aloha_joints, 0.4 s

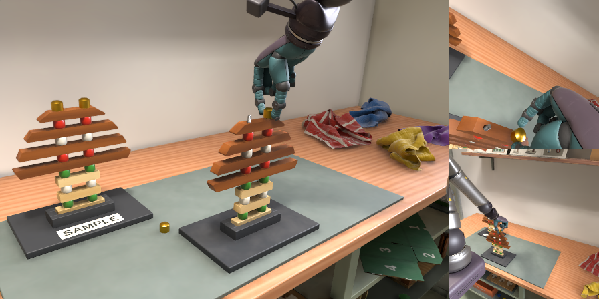R joints -54 26 -46 128 -1 0 34, 469 58 243, 0 0 -100, 97 -26 0, 12, tips 14 28 124, 18 65 125, 6 45 72, -10 41 64, -22 40 59. Torso joints 852. Base. Camera 29 537 394, 71 -62 -33, -64 -77 4
[-0.948, 0.462, -0.801, 2.240, -0.023, 0.001, 0.586, 0.12, 0.014, 0.028, 0.124, 0.018, 0.065, 0.125, 0.006, 0.045, 0.072, -0.010, 0.041, 0.064, -0.022, 0.040, 0.059, 0.852, 0.000, 0.000, 0.000]

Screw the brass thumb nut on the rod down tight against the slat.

[-0.949, 0.462, -0.802, 2.240, -0.023, 0.001, 0.586, 0.00, 0.004, 0.039, 0.124, 0.027, 0.054, 0.124, 0.006, 0.044, 0.072, -0.010, 0.041, 0.063, -0.022, 0.040, 0.059, 0.852, 0.000, 0.000, 0.000]
